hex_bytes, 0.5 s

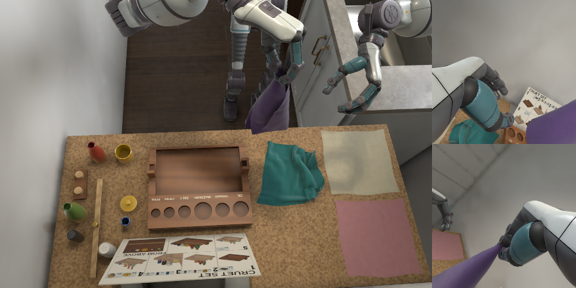R 172 616 446, 23 87 -44, 76 -44 -48, 0, tips 18 46 153, 30 59 154, 6 62 154. L 357 789 494, -75 48 -46, -52 1 86, 42, tips 22 -27 153, 30 -90 155, 6 -89 155. Base. Camera 1214, 3 91 41, 100 -3 0

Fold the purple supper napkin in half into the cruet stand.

7A97D47E97726AB41BFFF800800800800800800800800800800800800800800800A5A800800800800800800800800800800800800
